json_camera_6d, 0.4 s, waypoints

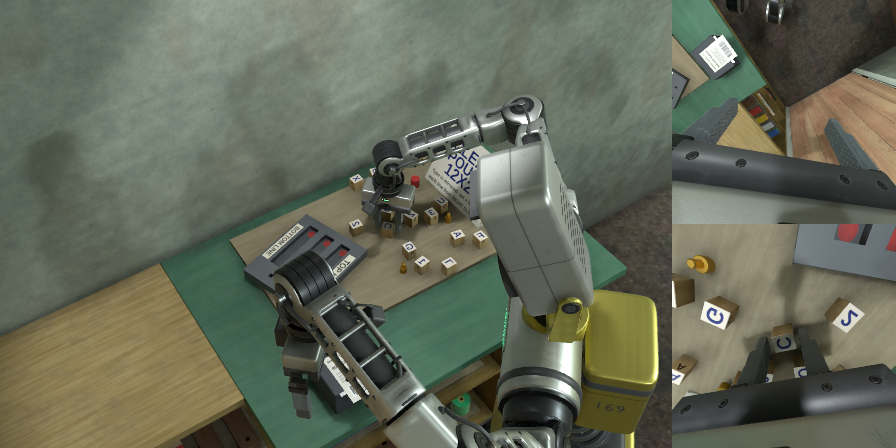R 119 2 1902, 4 67 74, -95 -20 23, 36. L -30 211 1172, 4 67 74, -23 73 -65, 110. Base. Camera 1453, -4 -67 -74
{"right": {"position": [0.119, 0.002, 1.902], "rotation": [-0.302, 0.713, -0.633, -0.952, -0.197, 0.233], "gripper": 0.036}, "left": {"position": [-0.030, 0.211, 1.172], "rotation": [0.973, 0.140, -0.181, -0.225, 0.726, -0.650], "gripper": 0.110}, "base": [0.000, 0.000, 0.000]}

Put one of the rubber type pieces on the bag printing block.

{"right": {"position": [0.119, 0.005, 1.905], "rotation": [-0.302, 0.713, -0.633, -0.953, -0.197, 0.232], "gripper": 0.036}, "left": {"position": [-0.030, 0.211, 1.171], "rotation": [0.973, 0.140, -0.181, -0.226, 0.726, -0.650], "gripper": 0.110}, "base": [0.000, 0.000, 0.000]}
